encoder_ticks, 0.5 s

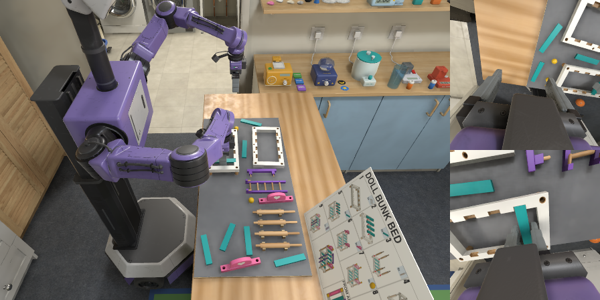R joints 104 22 67 107 -58 -83 105, 422 -25 53, 0 0 -100, 0 -100 0, 27. L joints 140 60 43 106 -38 -100 65, 481 320 190, 0 0 -100, 0 -100 0, 94. Torso joints 703. Base. Camera 434 -802 926, 0 69 -72, 100 -1 -1
3233,2301,2808,3267,1384,1108,3238,27,3642,2729,2534,3252,1620,916,2789,94,703,0,0,2048

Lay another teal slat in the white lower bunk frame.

3305,2414,2831,3319,1468,1032,3197,27,3583,2746,2520,3385,1491,1035,2805,60,704,0,0,2048
